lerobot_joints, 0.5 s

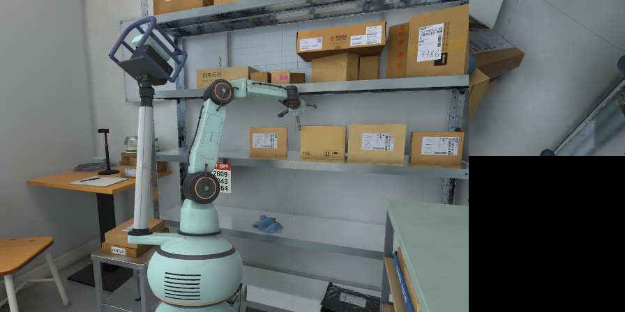R joints 58 4 85 80 42 -78, 517 -411 1154, 90 -27 -34, 32 -8 94, 140, tips 0 -78 147, 68 39 147, -67 39 147. Torso joints 49. Base. Camera -1052 -284 1169, 98 15 -15, 14 -99 -2
{"j1.pos": 57.6, "j2.pos": 3.7, "j3.pos": 85.4, "j4.pos": 79.6, "j5.pos": 42.4, "j6.pos": -78.5, "grip.pos": 99, "thumb_x.pos": 0.0, "thumb_y.pos": -78.2, "thumb_z.pos": 146.8, "index_x.pos": 67.5, "index_y.pos": 39.3, "index_z.pos": 146.5, "middle_x.pos": -67.3, "middle_y.pos": 39.5, "middle_z.pos": 146.7, "t1.pos": 48.7, "forward.pos": 0.0, "left.pos": 0.0, "turn_left.pos": 0.0}

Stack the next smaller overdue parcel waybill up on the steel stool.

{"j1.pos": 57.8, "j2.pos": 3.3, "j3.pos": 86.1, "j4.pos": 80.1, "j5.pos": 41.9, "j6.pos": -78.3, "grip.pos": 84, "thumb_x.pos": 0.0, "thumb_y.pos": -65.7, "thumb_z.pos": 146.7, "index_x.pos": 57.5, "index_y.pos": 33.3, "index_z.pos": 146.5, "middle_x.pos": -57.3, "middle_y.pos": 33.5, "middle_z.pos": 146.7, "t1.pos": 48.7, "forward.pos": 0.0, "left.pos": 0.0, "turn_left.pos": 0.0}
